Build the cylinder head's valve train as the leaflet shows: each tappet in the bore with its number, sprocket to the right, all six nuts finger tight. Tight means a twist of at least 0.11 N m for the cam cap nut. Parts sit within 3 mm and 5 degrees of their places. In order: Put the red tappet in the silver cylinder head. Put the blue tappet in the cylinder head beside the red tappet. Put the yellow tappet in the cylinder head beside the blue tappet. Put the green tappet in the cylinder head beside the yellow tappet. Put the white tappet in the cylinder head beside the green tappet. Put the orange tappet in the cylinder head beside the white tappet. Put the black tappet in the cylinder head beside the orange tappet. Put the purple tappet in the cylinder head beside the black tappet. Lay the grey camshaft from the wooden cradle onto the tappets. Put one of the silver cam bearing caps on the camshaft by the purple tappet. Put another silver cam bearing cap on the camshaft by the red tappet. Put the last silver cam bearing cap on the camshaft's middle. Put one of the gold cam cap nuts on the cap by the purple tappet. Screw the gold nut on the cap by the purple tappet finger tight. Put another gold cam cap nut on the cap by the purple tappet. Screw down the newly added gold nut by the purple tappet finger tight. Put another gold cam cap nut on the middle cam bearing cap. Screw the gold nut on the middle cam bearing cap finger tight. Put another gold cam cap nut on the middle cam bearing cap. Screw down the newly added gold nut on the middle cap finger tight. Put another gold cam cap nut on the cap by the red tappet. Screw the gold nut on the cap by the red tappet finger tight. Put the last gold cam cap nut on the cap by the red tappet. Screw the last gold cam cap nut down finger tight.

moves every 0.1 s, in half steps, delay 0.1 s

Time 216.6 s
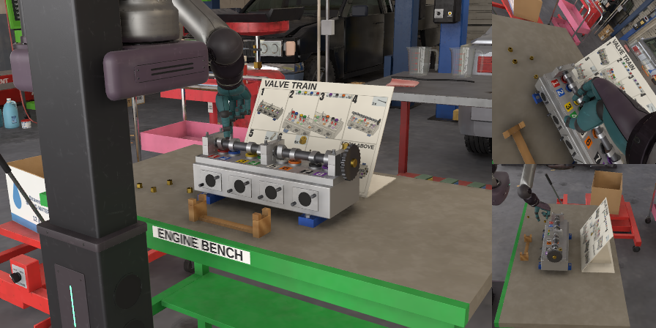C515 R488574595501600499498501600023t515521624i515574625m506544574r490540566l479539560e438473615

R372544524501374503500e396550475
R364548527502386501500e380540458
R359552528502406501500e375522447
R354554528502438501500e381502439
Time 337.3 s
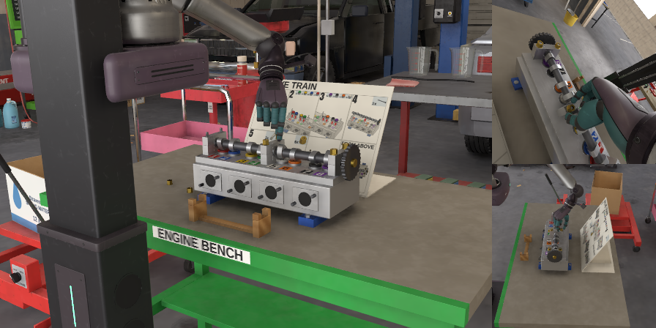C515 R521578607499600500511500401013t515527624i515567626m507543574r490541566l479539560e442480617

R499498497501378498500
R500498496501402498500
R502498496499438497500
hold
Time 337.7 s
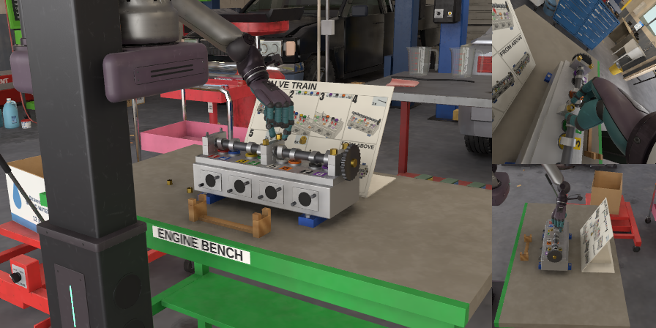C515 R521578607499600500574501433013t515527624i515567626m507543574r490541566l479539560e429473613

R499498497501490498500
hold
hold
hold
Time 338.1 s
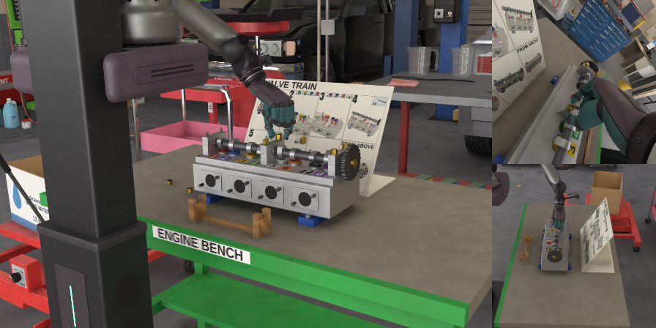C515 R521578607500600500583500444013t515527624i515567626m507543574r490541566l479539560e428471612

R502500496t500504500i500494500
R502500496500504500500
R502500496500508500500t500504500i500494500
R501498498500514500500t500504500i501494500
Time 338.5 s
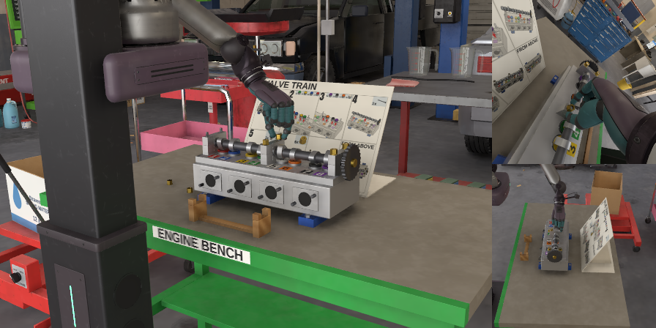C515 R521578607500600500582500443007t515530624i515562626m507543574r490541566l479539560e428471612

R499498497500520500500i501494500
R499500497500528500500t500504500
R499500497500542500500t500499500i500497499
R501500498500560500500t500505499i501491497l500500499
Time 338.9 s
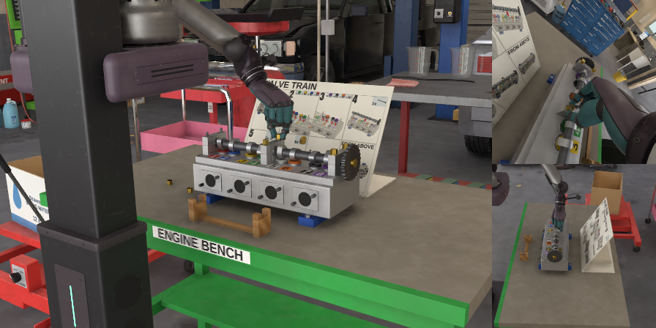C515 R521578607500600500574500433003t515533624i516559627m507543574r490541566l479539560e428474613

R501500498500586500500t501510497i502486495m500500497r500500497l500500497
R501500498502610501500t502514496i503483494
R499500497502630501500m500500497
R501500498500642500500t502513496m500500497r500500497l501500498
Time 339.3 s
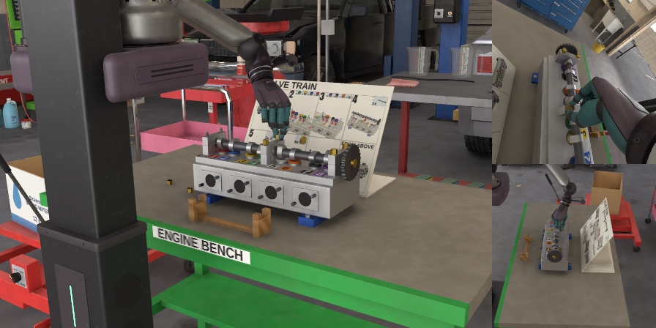C515 R521578607500600500533500406002t514534624i516557626m507543571r490540563l479539557e434479615

R501500498500646500500m500500497l501501498
R501498498499648502500m500500497r500500497l501501498
R501498498501648503500t503513496m500500497r500500497l500500498
R501500498502650501500
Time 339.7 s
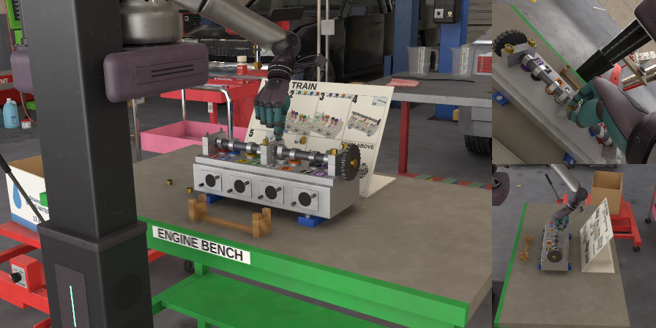C515 R521578607501600499453500412002t514534624i516557626m507544568r491540561l479540555e454483618

R501500498502650501500m500500497r499500497l500500498
R501498498502650501500
R504498497504650502500
R504500497502650501500t504513495m500501498r500501499l500501498
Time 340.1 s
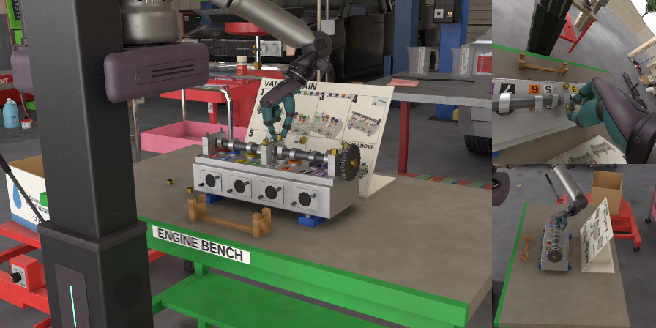C515 R521578607500600499403500477002t514534624i516557626m507544565r490540558l479540553e472480616

R504500497503650499500e544454479
R502500496503650499500
R502498496501650498500t504513496i502485494r500501499l500501499e510450485
R503498495501650498500
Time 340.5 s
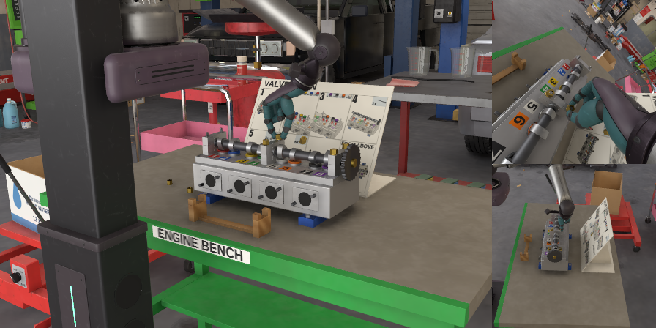C515 R521578608500600500418500558002t515533624i516557626m507545563r490541557l478541551e480473612

R503498495500650500500e477448493
R501498494501650498500i502486495r500502499
R501498494500650500500
R499498493498650499500e426444497
